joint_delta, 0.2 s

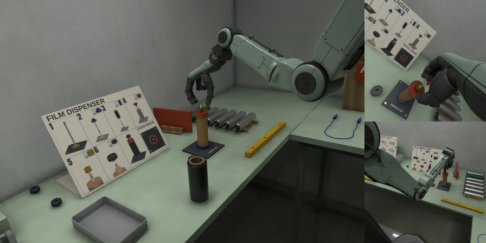R joints -30 21 91 13 -78 -20, 581 367 215, -1 0 -100, 63 78 0, 46, tips 20 24 148, 30 88 150, 8 89 150, -13 48 79. Torso joints 801. Camera -444 449 538, 93 0 -37, -3 -100 -8

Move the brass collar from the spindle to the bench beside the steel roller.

R499491477501533492501t500500500i500500500m500500500r500501499
